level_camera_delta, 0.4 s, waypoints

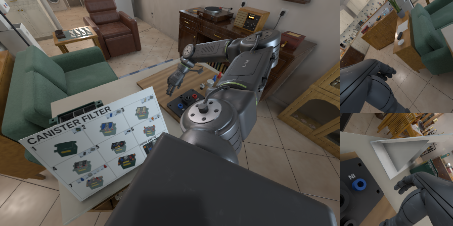R 24 466 528, -16 98 13, -64 0 -77, 65, tips 13 1 105, 20 78 106, 5 78 106, -9 34 55, -18 32 50. L -522 160 -83, 0 100 0, 89 0 -45, 81, tips 13 10 103, 18 -89 104, 3 -90 105, -11 -90 102, -24 -88 86. Base. Head -63 52. Camera 1404, 0 78 62, 100 0 0

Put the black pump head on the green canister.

R500500500500500500501i500500500m500500500r500500500l500500500 L500500500500500500500 B515513416 E501500
